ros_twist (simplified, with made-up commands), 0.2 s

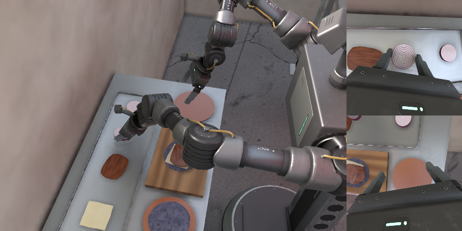R 515 -182 126, 46 8 -89, 18 -98 1, 110. L 741 5 66, 55 -20 -81, -35 -94 -1, 62. Camera 471 803 1136, 6 -64 -76, -99 -10 0

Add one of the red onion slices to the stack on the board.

right_twist: {linear: {x: 0.000, y: 0.000, z: 0.000}, angular: {x: 0.00, y: 0.00, z: 0.00}}
right_gripper: {position: 0.110}
left_twist: {linear: {x: -0.012, y: 0.002, z: 0.015}, angular: {x: 0.00, y: 0.00, z: 0.00}}
left_gripper: {position: 0.061}
